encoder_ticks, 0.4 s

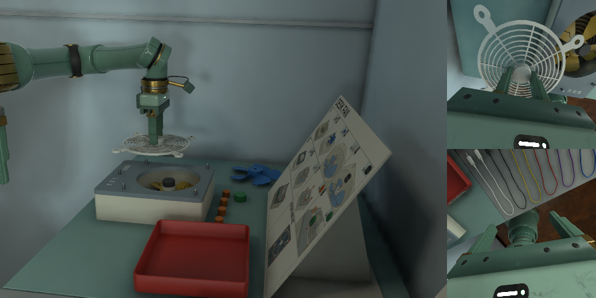R joints 130 29 -95 110 -101 108 -134, 441 -87 1014, 0 0 -100, 0 -100 0, 110. L joints 117 105 -96 119 131 -119 69, 340 512 903, 0 0 -100, 25 -97 0, 36. Torso joints 214. Base. Camera 861 -351 1205, -34 89 -31, 93 37 3
3526,2376,965,3304,901,3281,519,110,3375,3248,956,3397,3535,689,2829,36,214,0,0,2048

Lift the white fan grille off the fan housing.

3522,2375,963,3303,899,3279,519,110,3438,3362,823,3347,3406,766,2634,26,216,0,0,2048
